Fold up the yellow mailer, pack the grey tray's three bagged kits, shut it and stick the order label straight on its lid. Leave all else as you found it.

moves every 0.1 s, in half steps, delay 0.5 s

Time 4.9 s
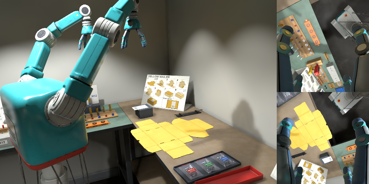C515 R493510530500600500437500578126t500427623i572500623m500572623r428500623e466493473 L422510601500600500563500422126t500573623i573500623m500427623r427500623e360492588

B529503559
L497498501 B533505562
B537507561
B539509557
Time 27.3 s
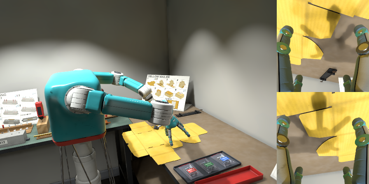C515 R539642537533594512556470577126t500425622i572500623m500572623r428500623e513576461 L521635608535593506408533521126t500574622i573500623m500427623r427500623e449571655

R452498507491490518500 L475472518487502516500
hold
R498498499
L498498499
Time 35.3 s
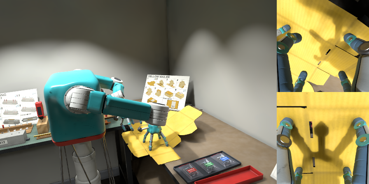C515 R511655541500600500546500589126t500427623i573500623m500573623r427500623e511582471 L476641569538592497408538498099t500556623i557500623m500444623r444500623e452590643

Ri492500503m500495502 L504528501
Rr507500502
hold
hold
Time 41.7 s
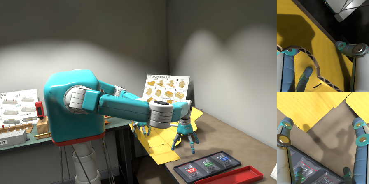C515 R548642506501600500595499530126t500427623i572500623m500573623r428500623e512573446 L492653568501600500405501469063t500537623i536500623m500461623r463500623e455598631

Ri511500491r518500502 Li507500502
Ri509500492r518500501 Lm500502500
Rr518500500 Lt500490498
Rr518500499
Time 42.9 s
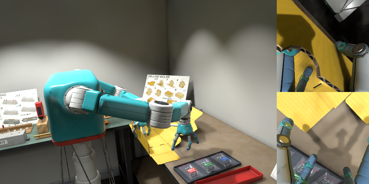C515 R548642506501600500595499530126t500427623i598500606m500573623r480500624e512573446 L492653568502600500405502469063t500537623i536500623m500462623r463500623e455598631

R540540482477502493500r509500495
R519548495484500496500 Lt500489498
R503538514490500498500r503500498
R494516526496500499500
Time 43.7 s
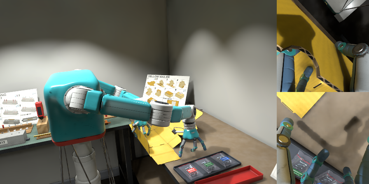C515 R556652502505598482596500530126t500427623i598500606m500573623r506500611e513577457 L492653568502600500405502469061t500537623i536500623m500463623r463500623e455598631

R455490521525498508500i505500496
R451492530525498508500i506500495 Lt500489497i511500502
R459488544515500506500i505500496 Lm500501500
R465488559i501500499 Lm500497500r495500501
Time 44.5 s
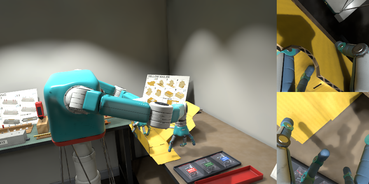C515 R542646512501600500595499530126t500427623i598500607m500573623r507500611e512575450 L492653568502600500405502468057t500537623i536500623m500467622r463500623e455598631

R461500398i502500498 Li512500503m500497501
R458502401i504500497e476480398
R450506409 Lm500497501
R439510415
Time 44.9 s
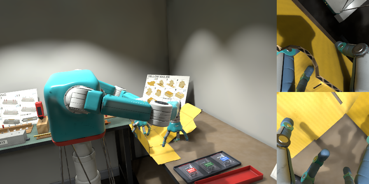C515 R537646521500600500595500530126t500427623i595500609m500573623r507500611e513577455 L492653569501600500405501468059t500537623i536500623m500465623r463500623e455598631

R430510422 Lm500496500
R427510436 Li513500502
R424508459500500500500
R432504488 Lm500498501
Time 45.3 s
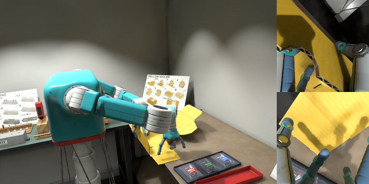C515 R527647500501600500595499530126t500427623i598500606m500573623r507500611e508573433 L492653568502600500405501468059t500537623i536500623m500465623r463500623e455598632

R452500522
R481500546
R522500552 Li514500502
R553498551
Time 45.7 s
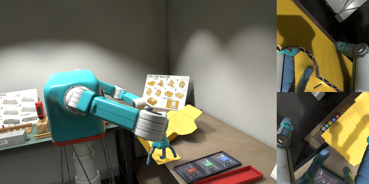C515 R508649485501600500595499530126t500427623i599500606m500573623r507500611e500572419 L492653568502600500405501468062t500537623i536500623m500462623r463500623e455598632

R559498558 Lm500500501
R545498570i499500501e530508570
R518498578i499500500e527510573
R488500579i499500501e519518570 Li515500502m500501500r494500502
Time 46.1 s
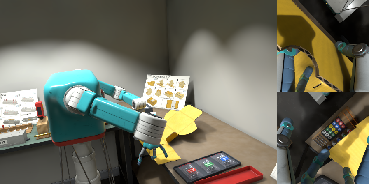C515 R506650493501600500595499530126t500427623i599500606m500573623r507500611e503576424 L492653568502600500405502468062t500537623i536500623m500462623r463500623e455598632

R456500566e511520558 Lr494500503
R446500547i503500498
R466498525i504500496
Lt500487498m500502500
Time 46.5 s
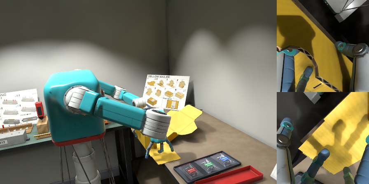C515 R514649507500600500595500530126t500427623i596500608m500573623r507500611e508578438 L492653568502600500405502468062t500537623i536500623m500462623r463500623e455598632

Ri501500499 Li515500502
hold
R502500501i501500499 Lt500487497m500502500
R503500499 Lr493500502
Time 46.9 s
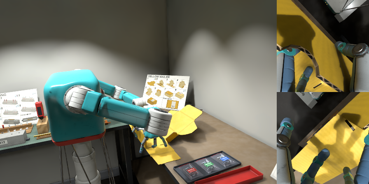C515 R505649518501600500595499530126t500427623i596500609m500573623r507500611e510581448 L492653569502600500405502468062t500537623i536500623m500462623r464500623e455597631

R526500484
R557502465500502500500 Li516500502m500502500
R550506451506512502500i502500498
R515510448512524503500 Lt500487496
R487514447514532502500i501500499
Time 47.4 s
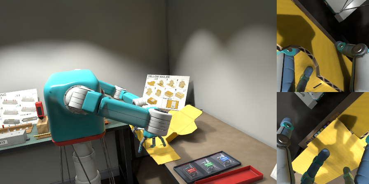C515 R505649518500600500595500530126t500427623i596500608m500573623r507500611e510581448 L492653568502600500405501468061t500537624i536500623m500463623r464500623e455597631

R475516449516536502500 Lr492500502
R466520452516536502500 Lm500502500
R453526455515536500500
R443530460516536498500
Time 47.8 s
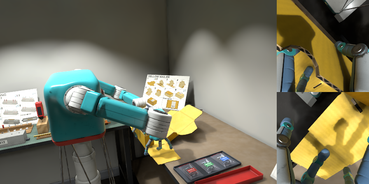C515 R513651508500600504598499521126t500427623i597500607m500573623r507500611e507580437 L492653568502600500405501468061t500537624i536500623m500463623r464500623e455597631

R434536460516536498500m500498501
R428544460515536500500m500489505e437528442
R425550461516536504500m500481509 Lt500488496
R442556477516536502500
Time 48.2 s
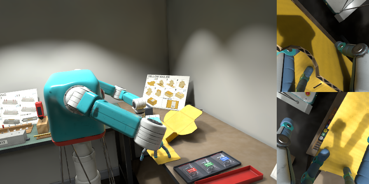C515 R504656497504598518600498491126t500427623i597500607m500577621r507500611e498583421 L492653568502600500405502469061t500537623i536500623m500463623r464500623e455597631

R465558497519534497500 Lt500488497i517500502m500502500
R481556510516530493500
R497544514513524494500
R524528531509514495500 Li517500501r491500502
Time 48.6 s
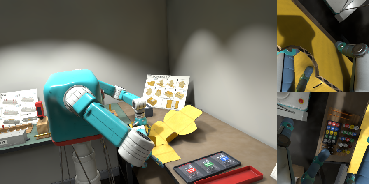C515 R490663490511596526595498469126t500427623i597500607m500574623r507500611e485589408 L492653568502600500405502469061t500537623i536500623m500463623r464500623e455598631

R554516552505504498500e530528544
R556500548503500499500e539512542
R533486526e525500519
R511464504e513486499
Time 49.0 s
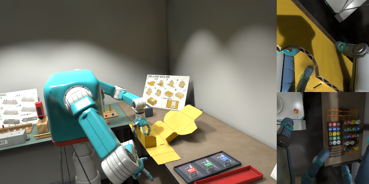C515 R485674491521592534586500448126t500427623i597500607m500567625r507500611e472600406 L492653568502600500405502469061t500537623i536500623m500463623r464500623e455598631

R505442498i502500498e515472489
R508426497500496500500i503500497e521456485 Li514500502
R510418496500488500500i504500496
R519428497504482500500 Li513500502
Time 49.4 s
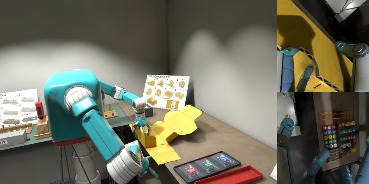C515 R494675499523591536584500446126t500427623i597500607m500567625r507500611e477604413 L492653568502600500405502469060t500537623i538500623m500463623r464500623e455598631

R523446501509476499500 L500524504t500488498m500502499
R528462505512472496500 Li512500502
R533474509517468496500 Lm500501500
R534482512519466495500 Lm500499500
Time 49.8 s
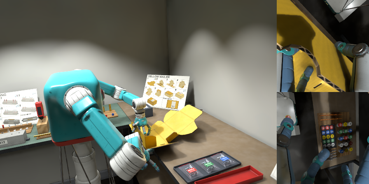C515 R495661499522591536586499450126t500427623i597500607m500567625r507500611e482595410 L492653568502600500405502469060t500537623i539500623m500464623r463500623e455597631

R536486512519466495500 Li511500502
R537488515519466495500 Lm500498500
R536492517520466497500
R533494520520468499500 Li510500502
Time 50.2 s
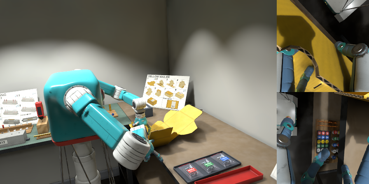C515 R501652500515587548595501468126t500427623i597500607m500567625r507500611e485584406 L492653568502600500405502469058t500537623i539500623m500465623r463500623e455597631

R532494522519470501500e515508517 Li510500503r491500503
R531496525518470503500 Li509500503
R527498528520468504500
R530496533520466504500 Lr491500502
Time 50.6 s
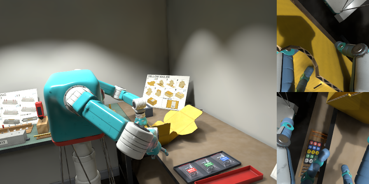C515 R508649503504578562600501493126t500427623i597500607m500567625r507500611e490575408 L492653568502600500405501469060t500537623i539500623m500464623r463500623e455597631

R530498533520466504500 Li509500502
R529498531520470504500 Lt500489497
R522498526516476502500 Li508500502
R514498519510484502500
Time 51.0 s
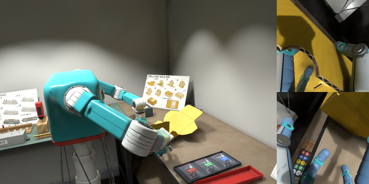C515 R514648508488569572599501515126t500427623i597500607m500567625r507500611e492581412 L492653568502600500405501469060t500537624i538500624m500463623r463500623e455598632

R507498509504492501500
Li507500502
R502500501
hold
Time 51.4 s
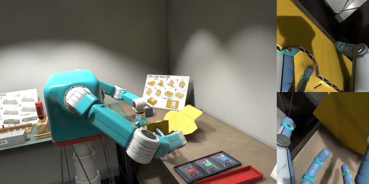C515 R519648514470557576593500537126t500427623i598500607m500567625r507500611e494591421 L492653568502600499405501469060t500537623i538500624m500463623r463500623e455598632

hold
Li506500501
R503502499
Ri503500497
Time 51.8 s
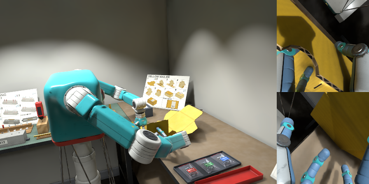C515 R520648515467556576592500540126t500427623i598500607m500567625r507500611e495592423 L492653568502600499405501469060t500537623i538500624m500463623r463500623e455598632

hold
Lt500489497i505500502
hold
R505500504500498500500
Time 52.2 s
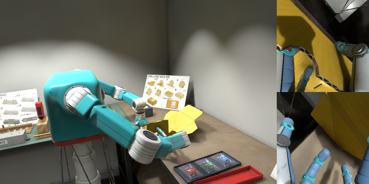C515 R520648515467556576592500540126t500427623i598500606m500567625r507500611e495592423 L492653568502600499405501469060t500537623i538500623m500463623r463500623e455598632

R529506529504490501500i502500498 Li504500502
R557512557507482503500
R558514571507480505500i501500499
R543510565505484504500 Li504500502
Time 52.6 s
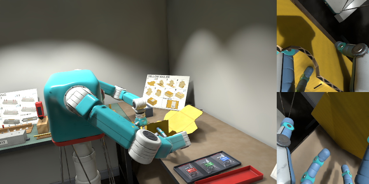C515 R520648515467556576592500540126t500427623i598500606m500567625r507500611e495592423 L492653568502600500405501469060t500537623i538500623m500463623r463500623e455598631

R518504557504490501500i500500501 Li503500502
R497500551502494501500i499500501 Lr492500503
R482490529503494503500i497500503e504496512
R471478508505494504500i500500499 Lt500490497i503500502
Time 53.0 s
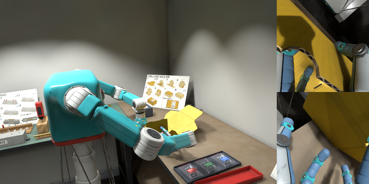C515 R528650525458552574587500550126t500427623i599500605m500567625r507500611e501597440 L492653568501600499405501469060t500537623i538500623m500463623r463500623e455598631

R462474493505494504500
R457474489503494503500i503500497 Li502500502
R455476488500494500500i503500497 Lm500500501
R455482488495496496500
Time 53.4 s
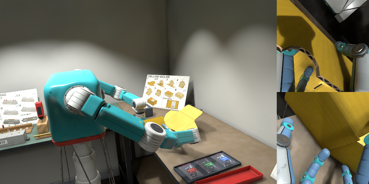C515 R529650534452548573583500555126t500427623i598500606m500568625r507500611e503598452 L492653568502600500405501468060t500537623i538500623m500463623r463500623e455598631

R464490492487500490500i501500499 Lr493500502
R477498497476500484500 Li502500501
R488502502471500482500
R490504503469500481500 Li501500501
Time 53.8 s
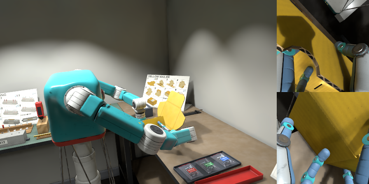C515 R521645532449545573582500558126t500427623i599500606m500572624r507500611e502597443 L492653568502600500405502468060t500537623i538500623m500463623r463500623e455598631

R488504504469504481500e523450503
R488504502470508484500e522448505
R488502502469510485500 Lr494500502
R487502501468512487500
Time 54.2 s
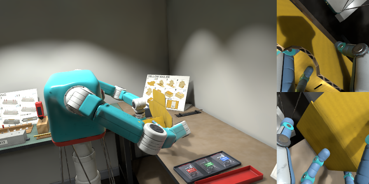C515 R517644531455560566582500557126t500427623i602500603m500574622r507500611e503591438 L492653568503600500405502469060t500537623i538500623m500463623r463500623e455598631

R487502501470514488500 Li500500501m500499501
R489504500470512488500 Lt500491498
R489502500468512487500
R488502502469514485500
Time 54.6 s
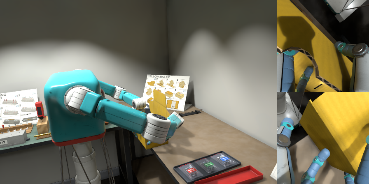C515 R516644531467578553586501552126t500427623i602500603m500576622r507500611e508581439 L492653568502600500405502469060t500537623i538500623m500463623r462500623e455598631

R488502502471514486500
R488502502470512488500
R490504503468512487500 Li499500501r495500502
R494508504469512485500i498500502m500494502
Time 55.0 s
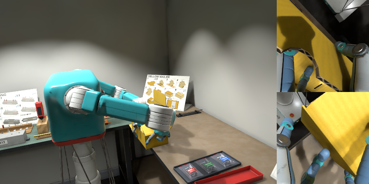C515 R514645531482591536591502542126t500427623i602500603m500576622r507500611e512572445 L492653568502600500405502469060t500537623i538500623m500464623r462500623e455598631

R496518505468508487500
R499528504470502490500
R499524504479500494500i496500503 Lt500491499
Ri496500504r503500499
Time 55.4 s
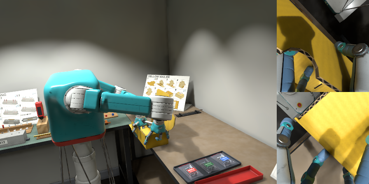C515 R513645531492598520594501534126t500427623i602500603m500569625r507500611e514567454 L492653568502600500405502469060t500537623i538500623m500464623r462500623e455598631

Ri495500504r504500498 Li498500501
Ri496500503r506500497 Lr496500502
Rt500501500r506500496
Rt500511504i491500508m500494502r503500500 Lm500498500
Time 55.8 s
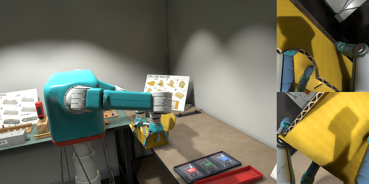C515 R513649532500600501595500530125t500427623i600500605m500566625r505500611e515567465 L492653568502600500405501469060t500537623i538500623m500464623r462500623e455598631

Rt500538509i467500519m500481505r494500509
Rt500563503i446500524m500464506r486500515
Rt500578486i431500517m500463504r483500514 Li497500500
Rt500560478i447500508m500471500r483500510 Lt500492498
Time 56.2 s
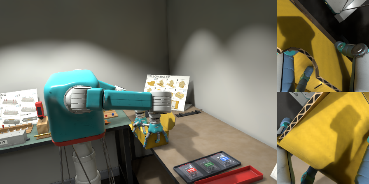C515 R513650531501600500595499530125t500428623i596500608m500566625r506500612e515567466 L492653568502600500405501469060t500537624i538500623m500464623r462500623e455598631

Rt500532483m500485499 Lr497500502
Rt500511492i481500498m500493499
Ri487500498m500498500
Rt500502498i489500498m500497500r499500500 Li496500501
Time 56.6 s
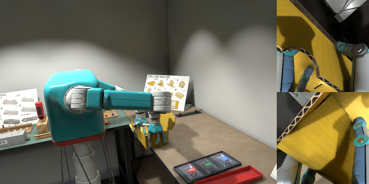C515 R512650532500600500595500530034t500490629i555500630m500538632r493500626e515567466 L492653568502600500405501469060t500537624i538500623m500463623r462500623e455598631

R502496501t500503498i490500498r498500500 Lt500492498
R502486501i489500498m500498500r499500500e502486501
R502480501i488500497m500497500
R503484499i486500497
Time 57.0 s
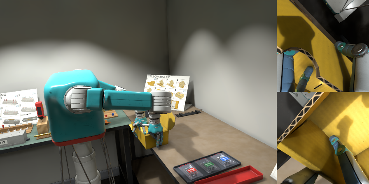C515 R512650532500600500595500530000t500519614i524500632m500525631r482500631e515567466 L492653568501600500405501469060t500537623i538500623m500463623r462500623e456598631

R503492499t500504497m500495499r501500500 Lr498500502
Rm500493499
Ri484500496m500495499 Li495500501
R503500499t500504496i484500495m500494499 Li495500500
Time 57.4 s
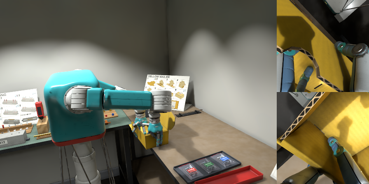C515 R512648532500600500595500530000t500519614i522500632m500526632r482500631e515565466 L492653568502600500405501469060t500537623i538500623m500463623r462500623e455598631

R503508499t500504497i484500495m500492498
R503516499t500503497
R503522499t500506495m500493498
R503526497t500504496i485500495m500493498 Li494500500r499500502
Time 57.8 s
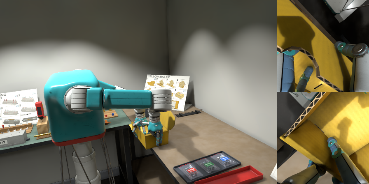C515 R512647532500600500595500530000t500519614i522500632m500526632r482500631e515565466 L492653568502600500405502469060t500537623i538500623m500463623r462500623e455598631

Rt500504496i484500495m500492498 Lm500500501
R501510496t500505495m500491498 Lm500500501
Rt500508492i484500495m500491498 Lm500501500
Rt500508492i483500495m500490497
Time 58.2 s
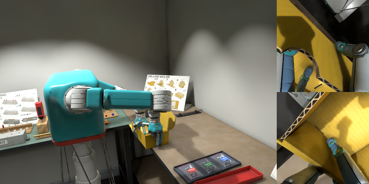C515 R512649532500600501595499530000t500519614i520500631m500524631r482500631e515567466 L492653568502600500405501469061t500537623i538500623m500462623r462500623e456598631

Rt500502498i499500500m500500499r498500500
Rt500482512i515500502m500516501r482500502 Li493500500
Rt500450520i546500496m500547495r450500496
Rt500422513i567500481m500568479r430500481 Lt500493498
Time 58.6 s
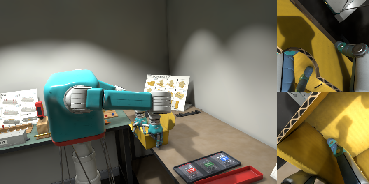C515 R512651532500600502595499530000t500520613i520500631m500523631r482500631e515568466 L492653568502600500405502469061t500537623i538500623m500463623r463500623e456598631

Rt500410489i566500468m500562470r433500468 Lr500500501
Rt500423469i543500473m500542470r454500470
Rt500454472i524500478m500522479
Rt500478480i513500486m500512486
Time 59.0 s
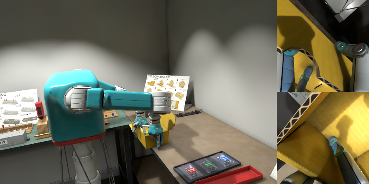C515 R512652532500600501595500530026t500501625i538500633m500540632r464500633e515568466 L492653568502600500405501469061t500537623i538500623m500463623r462500623e456598631

Ri505500494m500508490 Lm500502500
Rt500497496i502500498m500507491 Li492500500r501500502
R504506500498500499500
R506518496494500498500 Lt500493499
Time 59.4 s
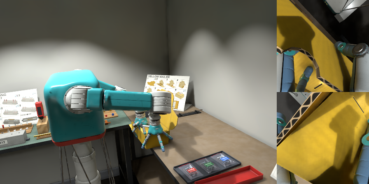C515 R512652531500600500595500530126t500403607i601500604m500602603r399500604e515568466 L492653568502600500405502469061t500537623i538500623m500463623r462500623e455598631

R507526494492498499500m500506491
R507528492492498499500i502500497m500504495
R508526490m500501498
R506526491494502500500i502500497m500501499 Lm500499500r501500502
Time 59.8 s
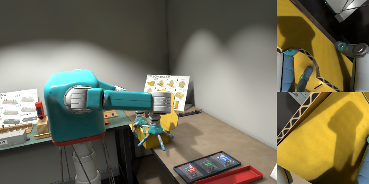C515 R513652531501600500595499530126t500396600i603500601m500604601r397500602e515568467 L492653568502600500405502469061t500537623i538500623m500463623r462500623e455598631

Lm500499500
Li491500500
Lr502500502
R506530491
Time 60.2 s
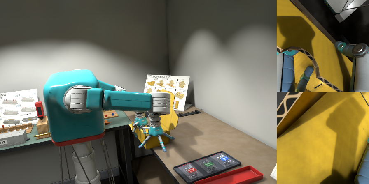C515 R513654531502600498595499531126t500396600i605500599m500604600r397500602e514569468 L492653568502600500405502469060t500537623i538500623m500464623r463500623e455598631

R506534491 Li491500499
R504536491i502500497 Lt500493499r502500501
hold
Rm500502498
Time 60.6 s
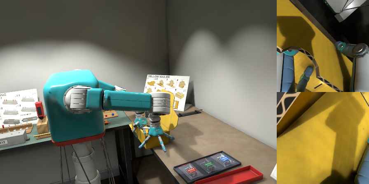C515 R513654531503600498595498531126t500396600i605500599m500604600r397500602e514569468 L492653568502600500405502469060t500537623i537500623m500463623r463500623e456598631

Li496500500
Ri500500499 Li497500500
Rt500501501i499500502m500500499r499500499
Rt500508509i491500509m500492508r507500507 Li498500500
